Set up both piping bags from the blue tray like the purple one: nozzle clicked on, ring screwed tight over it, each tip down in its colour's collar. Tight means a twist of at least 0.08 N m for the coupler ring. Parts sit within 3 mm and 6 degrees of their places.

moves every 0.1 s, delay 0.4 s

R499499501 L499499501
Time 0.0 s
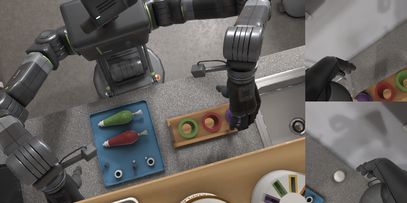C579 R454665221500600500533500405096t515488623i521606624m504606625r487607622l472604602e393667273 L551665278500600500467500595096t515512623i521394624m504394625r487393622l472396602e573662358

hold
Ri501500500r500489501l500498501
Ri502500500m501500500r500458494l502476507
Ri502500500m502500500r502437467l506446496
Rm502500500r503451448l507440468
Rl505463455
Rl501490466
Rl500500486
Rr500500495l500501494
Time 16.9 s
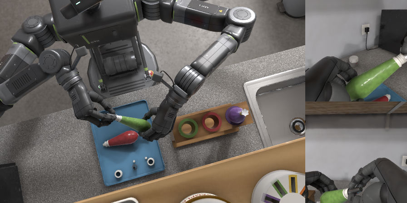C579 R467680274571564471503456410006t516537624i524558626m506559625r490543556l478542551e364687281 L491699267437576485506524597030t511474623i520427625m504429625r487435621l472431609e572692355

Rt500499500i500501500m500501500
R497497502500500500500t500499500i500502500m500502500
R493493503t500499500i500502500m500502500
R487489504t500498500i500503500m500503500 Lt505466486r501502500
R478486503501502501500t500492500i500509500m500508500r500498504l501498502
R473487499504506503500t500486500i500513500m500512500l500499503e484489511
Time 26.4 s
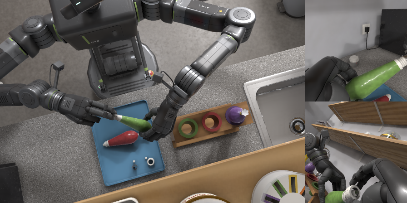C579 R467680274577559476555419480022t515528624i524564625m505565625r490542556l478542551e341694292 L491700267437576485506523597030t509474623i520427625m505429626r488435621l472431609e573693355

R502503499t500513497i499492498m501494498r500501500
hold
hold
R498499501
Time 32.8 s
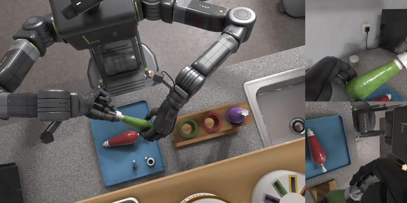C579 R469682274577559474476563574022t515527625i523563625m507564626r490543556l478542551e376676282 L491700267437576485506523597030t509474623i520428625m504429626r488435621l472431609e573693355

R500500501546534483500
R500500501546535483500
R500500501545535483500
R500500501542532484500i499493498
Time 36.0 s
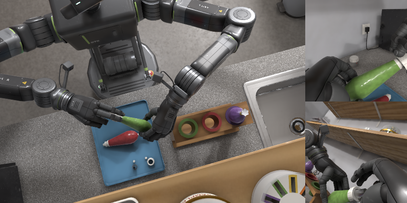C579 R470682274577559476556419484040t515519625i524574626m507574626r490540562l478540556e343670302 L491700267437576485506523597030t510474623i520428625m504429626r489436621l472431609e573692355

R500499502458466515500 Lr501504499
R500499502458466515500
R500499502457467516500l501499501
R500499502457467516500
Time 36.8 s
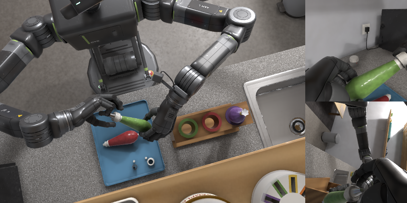C579 R470682274577558475523512597039t515520625i524574626m507574626r490540566l479539559e365678284 L491700267437576485506523597030t510474623i520428625m504429626r489436621l472431609e573692355

R499499502457468515500
R499499501457467515500
R498499501456467516500
R499499501457468515500e498485511
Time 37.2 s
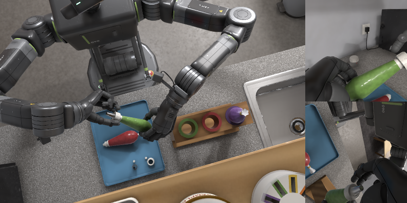C579 R470682273577558475478561576039t515520625i524574626m507574626r490540566l479539560e375670285 L491700267437576485506524597030t510474623i520428625m504429626r489436621l472431609e573692355

R499499501457468515500
R498499501457467515500
R498499501457467516500
R498499501457468515500 Lt505465485r500503499
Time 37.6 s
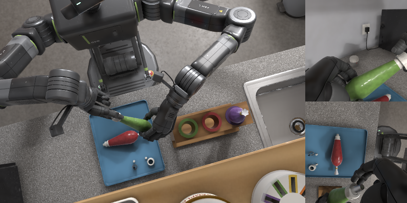C579 R470682274577558475440580500039t515520625i524574626m507574626r490540566l479539560e378661290 L491700267437576485506524597030t510474623i520428625m504429626r489436621l472431609e573692355

R499499501458468515500
R499499501458467515500
R499499501457467515500
R498499501457467515500
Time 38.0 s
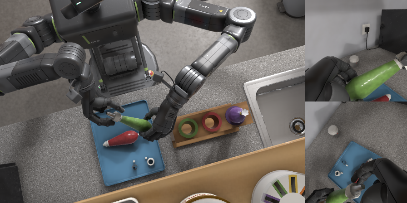C579 R470683274577559475444544430039t515520625i524574626m507574626r490540566l479539560e372660293 L491700267437576485506524597030t510474623i520428625m504429626r489436621l472431609e573692355

R498498501457468514500
R498498501457467514500
R499499501457467515500
R499499500457467515500e470524510
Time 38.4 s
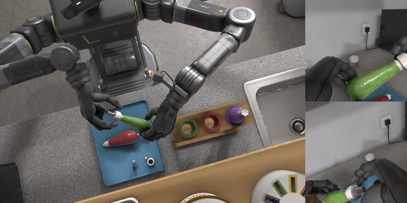C579 R470683274577559476476491403039t515520625i524574626m507574626r490540566l479539560e363665292 L491700267437576485506524597030t509473623i520428625m504429626r488435621l472431609e573692355

R499499500457468514500e476518510
R498498500466474511500
R499498500483487505500e494506502
R500497500495496501500
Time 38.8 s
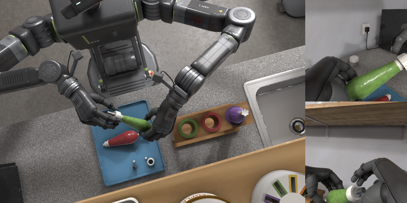C579 R470683274577559475532432434039t515520625i524574626m507574626r490540566l479539560e346679294 L491700267437576485506523597030t508473623i520428625m504429626r488435621l472431609e573692355

R500498500
hold
Rt500505500i500496500m500496500
R499499500t500507500i500494500m500494500
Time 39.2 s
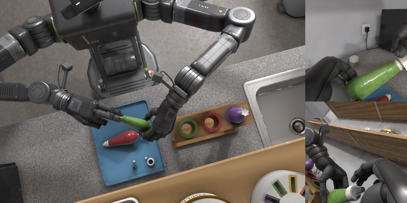C579 R470683274577559475554419476039t515520625i524574626m507574626r490540566l479539560e342681296 L491700267437576485506524597030t508473623i520428625m504429626r488435621l472431609e573692355

R499499499501501498500i500494500m500494500
Rt500506500i500494500m500494500e501510495
Rt500506500i500494500m500494500
Rt500501499i500498499m500494499
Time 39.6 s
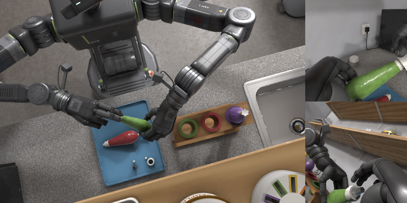C579 R470682274577559475554419477034t515522625i524572626m507572626r490540566l479539560e342682296 L491700267437576485506524597030t508473623i520428625m504429626r488435621l472431609e573692355

Rt500505499i499497499m500498499
Rt501511497i499495499m499497498r500500498l500500499
R500499501503502499500t501517496i499493499m499495498r500500497l500500497
R500499501517513494500t501514496i499494498m500495498r500500497l501500497
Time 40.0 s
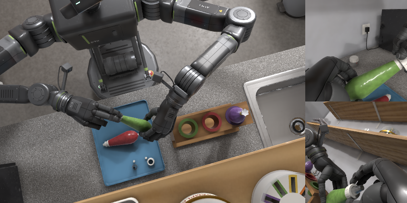C579 R470682273578558475553418476024t515527625i524566626m507565626r490540566l479539560e342685295 L491700267437576485506523597030t509473623i520428625m504429626r488435621l472431609e573692355

R500499501532524489500i499493498m500495498r500500497
R500499502540530486500m500494498r500500497l501501497
R500498501541532485500t502515496i499492498r500500497e534479486
R500499501542532485500t502516496m500493498r500500497l500500498
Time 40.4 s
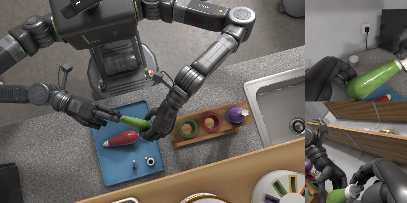C579 R470682273578558475552419474022t515528625i524565626m506564625r490540564l479539558e342685295 L491700267437576485506523597030t509473623i520428625m504429626r488435621l472431609e573692355

R500499501543533485500t503517495m500493497r500500497l500500498
R500499501543533485500i498492498l500500498
R500498502543532485500r500501498l500501498e538472499
R500498502543532485500e533473503
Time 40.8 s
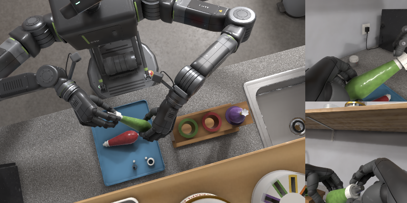C579 R470683273578558475513446417022t514528624i524565626m506564625r490540560l479540554e355680288 L491700267437576485506523597030t509473623i520427625m504429626r488435621l472431609e573692355

R500498501543532485500
R499498501543532485500r499501499l500501499
R499499501543532485500
R499499501543532485500
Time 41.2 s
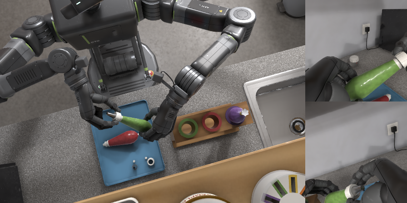C579 R470683273578557475471498404021t515528624i524565626m507564625r491540558l479540552e367672287 L491700267437576485506523597030t509473623i519427625m504429626r488435621l472431609e572692355

R499499501543532485500r500502499
R499499501543532485500e508506495
R499499500542531485500
R499499501542531484500
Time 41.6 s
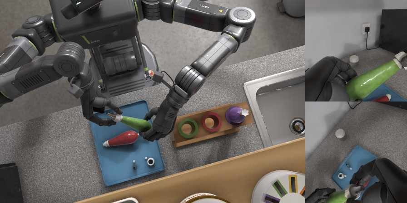C579 R470683273578557475440557444021t515528624i524565626m507564625r490541557l478541551e378667286 L491700267437576485506523597030t509473623i519427625m504429626r488435621l472431609e572692355

R499499501542532484500
R498499500542532484500
R498499500542532484500
R498499501543532484500
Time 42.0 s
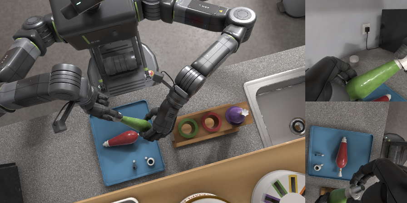C579 R470683273577558475444581517021t515528624i524565626m507564625r490543556l478541551e382670284 L491700267437576485506523597030t509473623i519427625m504429626r488435621l472431609e573692355

R499499501542532484500
R499499501542532484500
R499499501542531484500e463527505
R498500501542531484500
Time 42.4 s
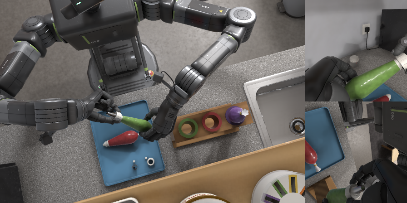C579 R470683273577558474483558580021t515528624i524565626m507564625r490543556l478541551e377679281 L491700267437576485506523597030t509473623i519427625m504429626r488435621l472431609e573692355

R499500501542532485500
R499500501541532485500
R499500502541532485500
R499500502534526487500
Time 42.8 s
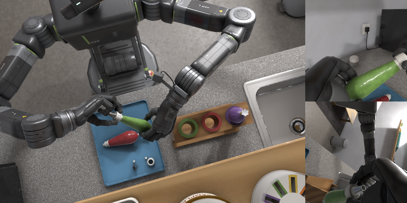C579 R470683273578558475536491593021t515528624i524565626m507564625r490543556l478541551e360692281 L491700267437576485506523597030t509473622i520427625m504429626r488435621l472431609e573693355

R500499502527521489500
R501499501523518491500
R500499501519515493500
R499498501512509495500t507516496i499491497m499492497
